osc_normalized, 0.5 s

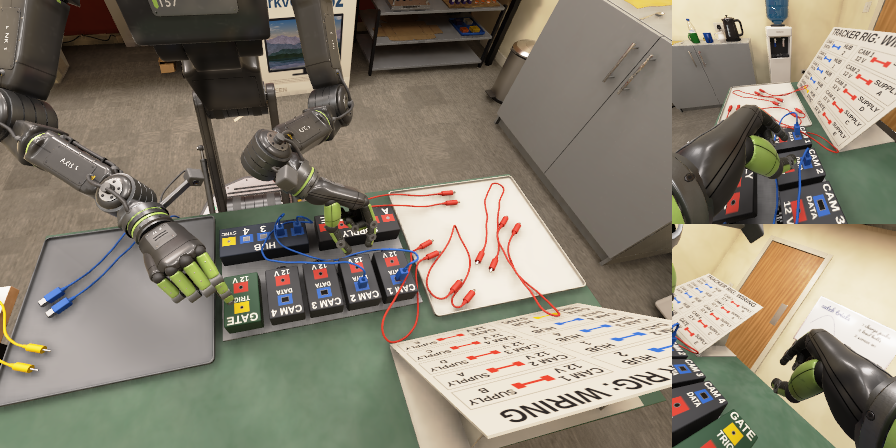R 639 8 165, 60 44 -67, 57 35 74, 13, tips 15 27 124, 15 67 125, 6 44 74, -10 40 66, -21 39 60. L 571 237 132, 59 18 -79, 12 -98 -13, 13, tips 15 -27 124, 15 -67 125, 6 -43 74, -10 -40 66, -21 -39 59. Base. Camera 846 115 625, -54 15 -82, 20 98 5

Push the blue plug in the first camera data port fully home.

[0.000, 0.000, 0.000, 0.000, 0.000, 0.000, 0.71, 0.000, 0.000, 0.000, 0.000, 0.000, 0.000, 0.000, 0.000, 0.000, 0.000, 0.000, 0.000, 0.000, 0.000, 0.000, -0.012, -0.005, 0.040, 0.000, 0.000, 0.000, 0.74, 0.000, 0.000, 0.000, 0.000, 0.000, 0.000, 0.000, 0.000, 0.000, 0.000, 0.000, 0.000, 0.000, 0.000, 0.000, 0.000, 0.000, 0.000]
